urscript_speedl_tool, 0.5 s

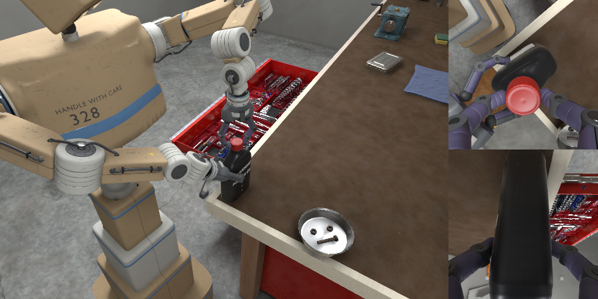R 17 733 709, 44 67 60, -81 0 59, 49, tips 0 -35 146, 0 31 146. L 32 625 725, 0 100 0, 94 1 35, 32, tips 0 25 145, 0 -24 146. Camera 849, -1 67 74, 100 1 0

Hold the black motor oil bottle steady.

speedl(in_tool([-0.001, -0.001, 0.000, 0.00, 0.00, 0.00]), a=5) # right
rq_move(186) # right
set_thumb([0.000, 0.000, 0.000]) # right
set_index([0.000, 0.000, 0.000]) # right
speedl(in_tool([-0.001, 0.001, -0.001, 0.00, -0.01, -1.91]), a=5) # left
rq_move(219) # left
set_thumb([0.000, 0.000, 0.000]) # left
set_index([0.000, 0.000, 0.000]) # left
